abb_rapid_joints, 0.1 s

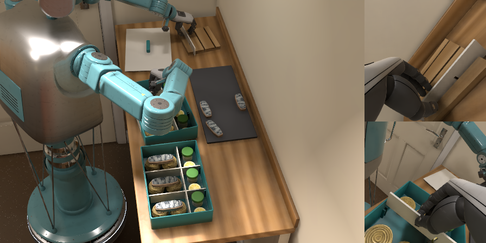R joints 73 94 -77 133 120 -52 -40, 299 -257 88, -19 16 -97, 39 92 8, 0, tips 16 40 124, 21 52 124, 4 51 124. L joints 97 -2 -110 51 59 -43 46, 694 -17 42, 21 14 -97, -90 43 -13, 22, tips 15 -28 124, 21 -65 125, 4 -65 125. Torso joints 275. Base. Camera -600 -1376 1386, 48 51 -71, 73 -68 0
T_ROB_R: MoveAbsJ [73.0,94.5,-76.6,133.4,120.2,-51.7,-39.6], vmax, fine, tool0;
T_ROB_R: g_MoveTo 0.0;
T_ROB_R: Set_thumb [15.8,40.1,124.1];
T_ROB_R: Set_index [20.6,52.3,124.5];
T_ROB_R: Set_middle [4.5,50.8,124.5];
T_ROB_L: MoveAbsJ [96.9,-1.6,-109.7,50.8,59.5,-43.1,45.6], vmax, fine, tool0;
T_ROB_L: g_MoveTo 21.7;
T_ROB_L: Set_thumb [15.1,-28.5,123.9];
T_ROB_L: Set_index [21.4,-65.3,125.0];
T_ROB_L: Set_middle [4.1,-65.1,125.0];
Set_torso [275.3];
Set_base [0.0,0.0,0.0];

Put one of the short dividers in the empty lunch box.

T_ROB_R: MoveAbsJ [72.0,98.1,-80.0,132.0,129.8,-47.4,-54.6], vmax, fine, tool0;
T_ROB_R: Set_thumb [20.7,87.2,92.0];
T_ROB_R: Set_index [18.7,21.6,104.3];
T_ROB_R: Set_middle [5.5,28.4,108.1];
T_ROB_L: MoveAbsJ [96.8,-1.6,-109.7,50.7,59.5,-43.1,45.6], vmax, fine, tool0;
T_ROB_L: g_MoveTo 21.6;
T_ROB_L: Set_thumb [15.0,-27.7,124.0];
T_ROB_L: Set_index [21.4,-65.4,125.0];
T_ROB_L: Set_middle [4.0,-65.5,125.4];
Set_base [0.0,0.1,0.0];
